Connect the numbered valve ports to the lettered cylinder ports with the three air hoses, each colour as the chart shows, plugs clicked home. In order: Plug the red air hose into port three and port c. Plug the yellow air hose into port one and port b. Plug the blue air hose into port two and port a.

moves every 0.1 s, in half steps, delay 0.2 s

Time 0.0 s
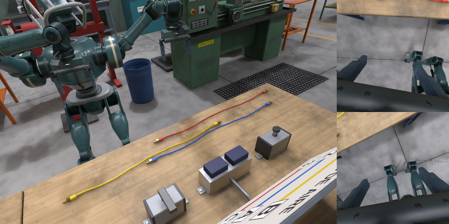C536 R401596426500600500405500468110e328553430 L501593483501600500406501467110e476552553

hold
B502501500
B506505501
B512510503
B518516504
B524520504
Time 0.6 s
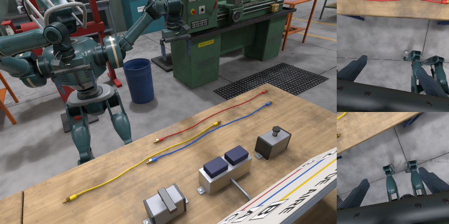C536 R403596425500600500405500468110e329553429 L503593482501600500406501467110e477552552

B530524505
B534528507
B537531508
B539533508
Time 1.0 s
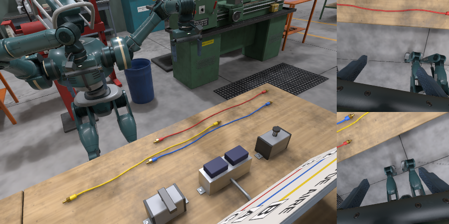C536 R418596418500600500406500467110e341553422 L516593477501600500406501466110e488552547

B542535508
B543536508
B544536508
B544536508
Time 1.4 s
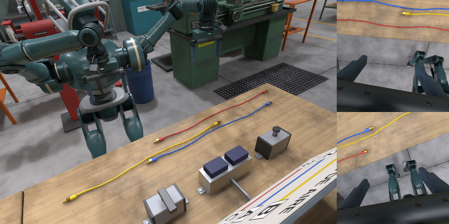C536 R440596408500600500407500464110e363553410 L537593469501600500407501463110e507552539

B542535508
B539533508
B535530507
B532527507
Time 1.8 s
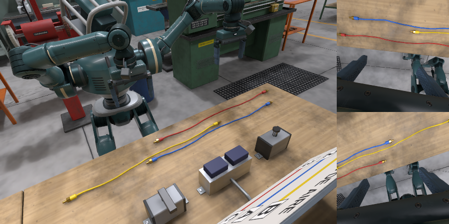C536 R465596397500600500408500462110e388553397 L560593460501600500408501461110e528552529

B528523506
B523519504
B517514503
B512510502
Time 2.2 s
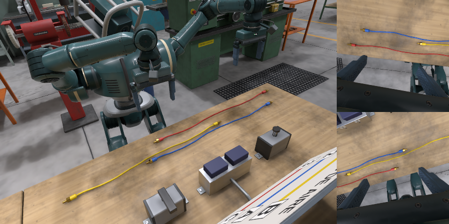C536 R482596390500600500408500460110e407553388 L577593455501600500409501459110e544552523

B506505501
hold
hold
hold
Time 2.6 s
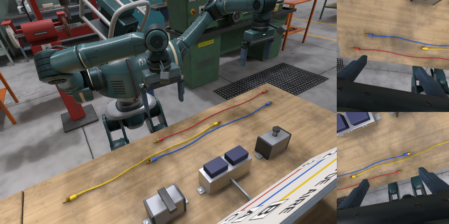C536 R488596388500600500409500460110e414553385 L582593453501600500409501459110e550552521

hold
hold
L501500502500498500500
L507502510499494498500
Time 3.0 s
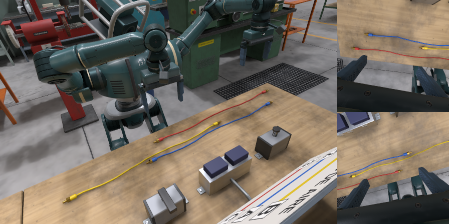C536 R488596388500600500409500460110e414553385 L582593453501600500409501459110e550552521

L516508521499488498500
L524516532498480497500
L529522538498474497500e504532532
L532528543498470497500e507542537
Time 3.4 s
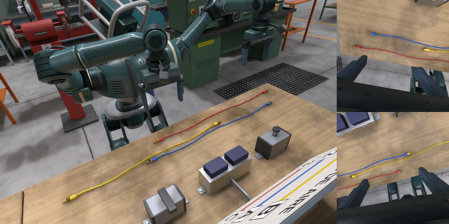C536 R488596388500600500409500460110e414553385 L584594457502600499412501452110e550553523

L536534545495468496500e507546537
L534542542495466496500e506550535
L529548536498466497500e509552528
L525548526499468498500e511552522
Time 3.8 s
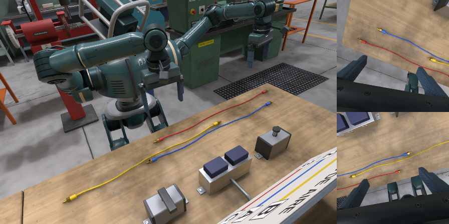C536 R488596388500600500409500460110e414553385 L592601466505600496426501433110e551561530

L522546519499472498500e512552516
L517544510498476497500e512548509
L514538502498480497500e511540504
L510530497499484498500e510532500
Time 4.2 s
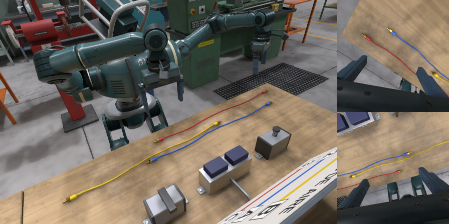C536 R488596388500600500409500460110e414553385 L597612472507600496444501417110e554573536

L506522495499490498500e509526498
L505514496499494498500e506516498
hold
hold
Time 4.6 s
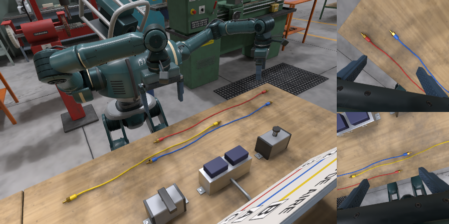C536 R488596388500600500409500460110e414553385 L599618471509599495453500412110e556581536

R500502500500500500497 L500500500500498500497
R500504503500504500500 L501502502500496500500
R498510504499510498493 L504506505502494499493
R497518510496518498500 L507510510500488497500
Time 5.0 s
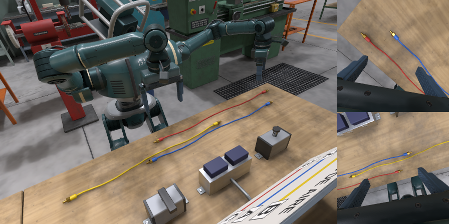C536 R488596388500600500408500460107e414553385 L599618471510599495454500411107e556581536

R495526514494526499490 L511514512498482497490
R493530518494532499500 L514516515498480497500
R493536520494536499489 L516518515499476498489
R493538520494538499500 L516520515500474497500
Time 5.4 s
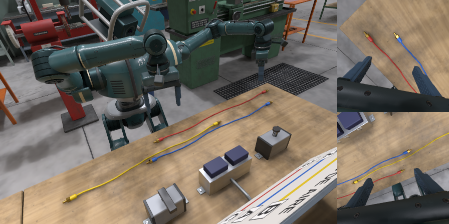C536 R487601390501600497403500475090e412553385 L601621473512599496464500407090e555580537

R493538520494538499489 L516520518499474496489
R493536520494536499500e501486512 L516520518499476496500
R492538519493536500489 L515520516499476496488
R490538520493538500500 L515520516499474496500
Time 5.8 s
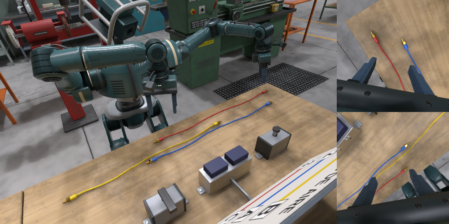C536 R485608394500600493400500501072e412551385 L604625476515599498481501402071e553579539

R491538522493538500489 L516520518499474496489
R491538522494538502500 L518520517499474496500
R491536522494538502488 L518520517500474497489
R490538520495538504500 L515520516500474497500
